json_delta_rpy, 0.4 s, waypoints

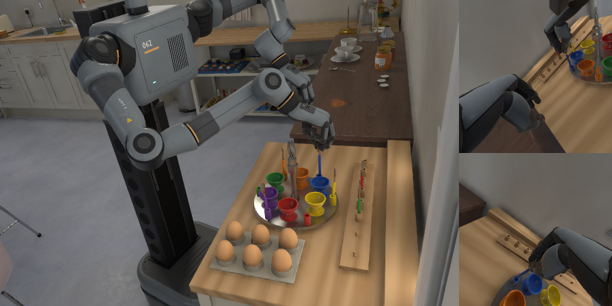R 607 36 141, 9 6 -99, 96 25 10, 0, tips 17 38 123, 24 52 124, 6 53 124, -14 43 56. L 460 198 162, 0 -1 -100, -100 0 0, 23, tips 17 -27 123, 25 -66 125, 6 -66 124, -13 -41 67. Base. Camera 971 -782 655, -56 66 -50, 81 57 -14

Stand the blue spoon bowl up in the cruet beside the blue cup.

{"right": {"position": {"x": -0.2, "y": -0.7, "z": -8.4}, "rotation": {"roll": 0.0, "pitch": -0.1, "yaw": 0.0}, "thumb": {"thumb_x": 0.7, "thumb_y": 8.7, "thumb_z": -2.6}, "index": {"index_x": 0.0, "index_y": -5.6, "index_z": -1.2}, "middle": {"middle_x": 0.0, "middle_y": -3.9, "middle_z": -1.9}, "ring": {"ring_x": 0.2, "ring_y": -0.5, "ring_z": 0.4}}, "left": {"position": {"x": 0.0, "y": -0.1, "z": 0.0}, "thumb": {"thumb_x": 0.1, "thumb_y": 0.1, "thumb_z": 0.0}, "index": {"index_x": -0.1, "index_y": -0.1, "index_z": 0.0}, "middle": {"middle_x": 0.0, "middle_y": -0.1, "middle_z": 0.0}, "ring": {"ring_x": -0.1, "ring_y": 0.1, "ring_z": -0.6}}}
